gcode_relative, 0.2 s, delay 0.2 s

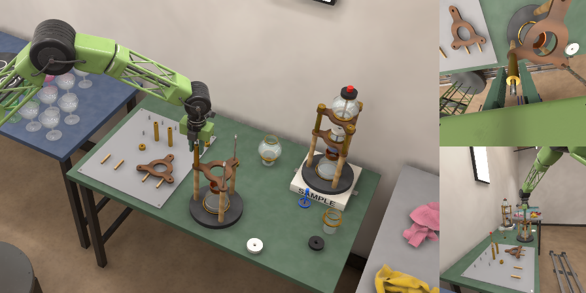R 945 -182 271, 0 0 -100, 75 -66 0, 25. Base. Camera 559 -1426 1556, 26 67 -69, 95 -32 4

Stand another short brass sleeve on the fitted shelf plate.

G91 G1 X0.5 Y0.0 Z4.9 A0.0 B0.0 C0.0 S33.2
